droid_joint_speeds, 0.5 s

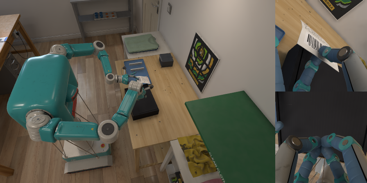R joints 80 31 -64 77 -99 69 8, 569 -24 182, 23 36 -90, -55 -72 -43, 2, tips 0 -8 122, 8 0 122, 0 8 122, -7 0 122. L joints 61 46 -85 110 -19 -76 -73, 575 169 140, 98 -3 -18, 18 3 98, 0, tips 0 5 122, 85 0 118, 0 -4 122, -85 0 118. Torso joints 452. Base. Camera 437 -665 1058, 10 61 -78, 99 -16 0

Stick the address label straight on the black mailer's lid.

[0.08, -0.23, 0.02, -0.62, 0.11, -0.02, -0.41, 1.00, 0.000, 0.000, 0.000, 0.000, 0.000, 0.000, 0.000, 0.000, 0.000, 0.000, 0.000, 0.000, 0.08, -0.70, 0.00, -0.25, 0.08, -0.49, -0.16, 1.00, 0.000, 0.000, 0.000, 0.000, 0.000, 0.000, 0.000, 0.000, 0.000, 0.000, 0.000, 0.000, 0.000, 0.000, 0.000, 0.000]
